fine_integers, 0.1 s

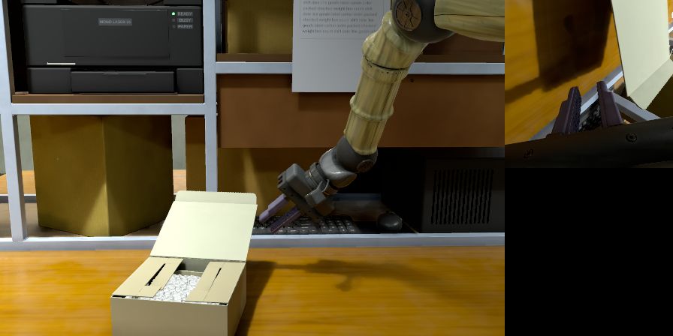R 762 142 107, 53 52 -67, 16 72 68, 22. Camera -58 581 388, 88 -43 -18, -44 -90 0
76233,14186,10719,4809,24674,9145,2200

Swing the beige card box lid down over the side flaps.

76912,15820,11735,4370,24588,8927,2200
